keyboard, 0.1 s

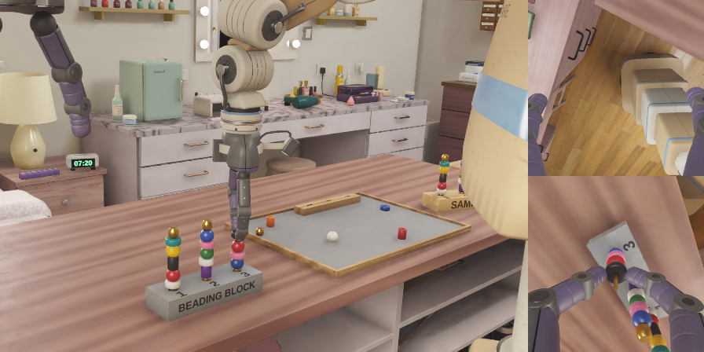R -27 311 899, 0 100 0, 19 0 -98, 17, tips 0 -17 145, 0 17 147. L -191 103 506, 0 100 0, 36 0 93, 126, tips 0 75 146, 0 -74 147. Base. Camera 410, 1 25 97, 100 -4 0

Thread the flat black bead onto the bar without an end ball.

R> f1 x15
